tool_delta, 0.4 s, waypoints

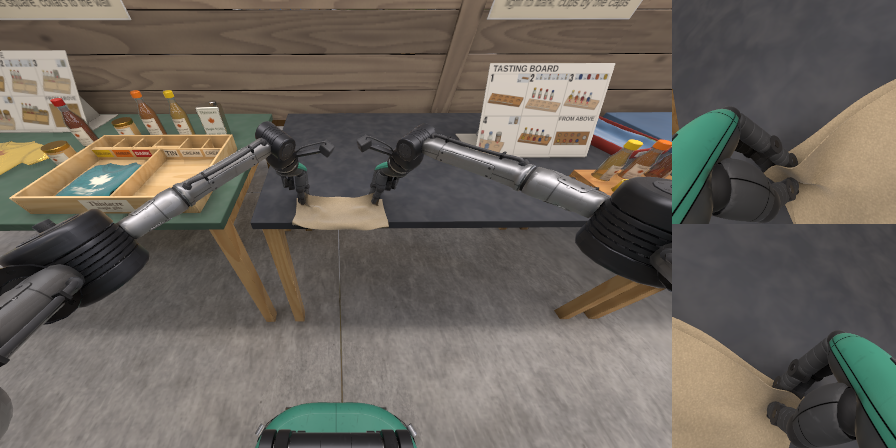R 112 426 495, -18 96 -20, 0 21 98, 0, tips 17 42 123, 23 55 127, 7 51 125, -10 42 57, -21 41 53. L -96 426 492, 5 98 -20, 0 -20 -98, 0, tips 15 -44 123, 25 -53 126, 5 -52 124, -10 -42 58, -22 -41 52. Base. Head 0 38. Camera 447, 0 73 68, 100 0 0

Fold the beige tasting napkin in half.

R500500500500500500552t498470501i501525499m499531500r500498509l500499506 L500500500500500500551t500531501i500474499m501472501r500501507l501502508 B500500500
